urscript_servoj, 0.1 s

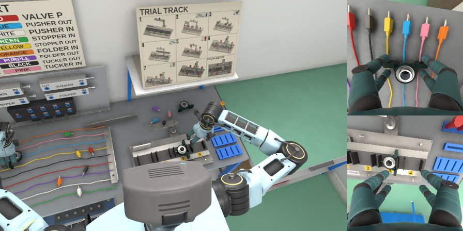R joints 45 81 -55 125 -100 86 -55, 375 -320 148, -1 0 -100, 13 -99 0, 63, tips 18 -40 131, 19 40 131, -19 40 131, -19 -40 131. L joints 78 47 -110 50 -90 65 14, 541 484 30, -3 20 -98, 99 12 0, 64, tips 19 40 131, 19 -40 131, -19 -40 131, -19 39 131. Torso joints 791. Base. Camera -4 81 1107, 46 -29 -84, -31 -94 15
servoj([0.7938, 1.4080, -0.9588, 2.1763, -1.7527, 1.5083, -0.9619]) # right
rq_move(110) # right
set_thumb([0.018, -0.040, 0.131]) # right
set_index([0.019, 0.040, 0.131]) # right
set_middle([-0.019, 0.040, 0.131]) # right
set_ring([-0.019, -0.040, 0.131]) # right
servoj([1.3668, 0.8180, -1.9211, 0.8694, -1.5687, 1.1411, 0.2398]) # left
rq_move(110) # left
set_thumb([0.019, 0.040, 0.131]) # left
set_index([0.019, -0.040, 0.131]) # left
set_middle([-0.019, -0.040, 0.131]) # left
set_ring([-0.019, 0.039, 0.131]) # left
set_torso([0.791])
set_base([0.000, 0.000, 0.0000])

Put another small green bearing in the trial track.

servoj([1.3512, 0.8064, -1.9198, 0.8503, -1.5658, 1.1273, 0.2356]) # left
rq_move(109) # left
set_ring([-0.019, 0.040, 0.131]) # left
set_base([0.000, 0.000, -0.0002])
